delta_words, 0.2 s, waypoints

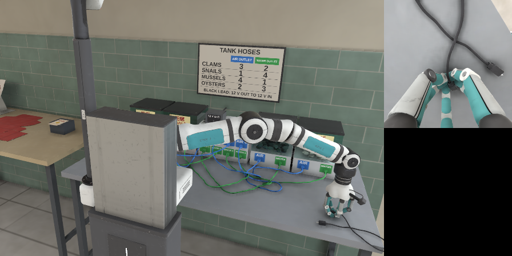R 609 737 1048, 0 100 0, -85 0 52, 8, tips 0 -6 143, 9 -3 143, 14 10 146, -11 7 144, -7 -4 142. Base. Camera 751, 1 34 94, 100 -2 0

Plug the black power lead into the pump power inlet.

R down 1 tipaway 0 close 8t500508495i485505490m483485487r515487487l514506490 B500500500
